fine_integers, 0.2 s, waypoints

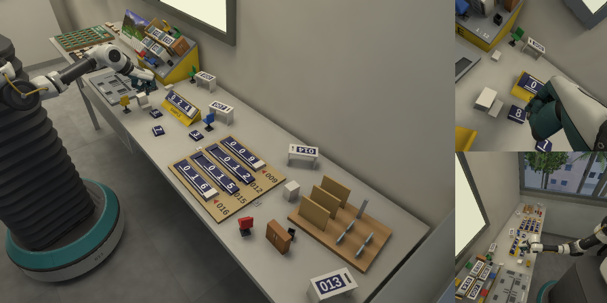R 455 -342 104, 0 0 -100, 95 -33 0, 0, tips 21 44 80, 17 48 125, 6 43 74, -10 40 66, -22 39 59. Base. Camera -167 -1279 754, 57 47 -68, 63 -78 -1
45454,-34162,10390,25563,18240,-56,0,2133,4391,8043,1718,4782,12454,591,4312,7404,-992,4014,6630,-2227,3906,5935,0,0,0

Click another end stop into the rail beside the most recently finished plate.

45401,-34118,10427,25566,18245,-47,0,2131,4401,8049,1701,4794,12467,593,4312,7394,-950,4000,6616,-2222,3908,5926,-581,1698,294
